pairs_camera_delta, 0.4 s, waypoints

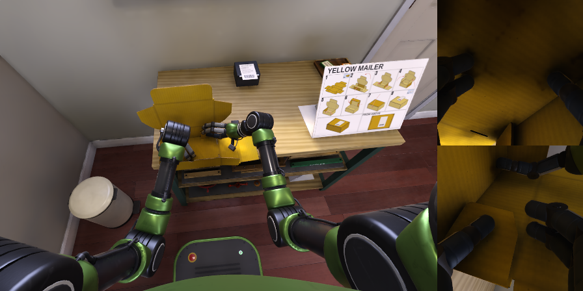R -47 -55 843, -95 1 30, -29 -33 -90, 29, tips 0 -24 145, 12 22 146, -12 23 147. L -143 17 852, 14 45 88, -60 -67 43, 71, tips 0 45 145, 12 -42 147, -12 -43 147. Base. Head -5 59. Camera 759, 0 -52 -86

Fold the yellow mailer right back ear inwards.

R: position x=+66 y=+8 z=-6 rotation rx=-12.3 ry=-1.0 rz=+1.8 grip=+1 thumb thumb_x=+0 thumb_y=+0 thumb_z=+1 middle middle_x=+0 middle_y=+0 middle_z=+0 | L: position x=+0 y=+7 z=+9 rotation rx=-0.6 ry=+0.4 rz=+0.1 grip=+1 thumb thumb_x=+0 thumb_y=+0 thumb_z=+1 index index_x=+0 index_y=+1 index_z=+1 middle middle_x=+0 middle_y=+0 middle_z=+0 | base forward=+0 left=+0 turn_left=+0.0
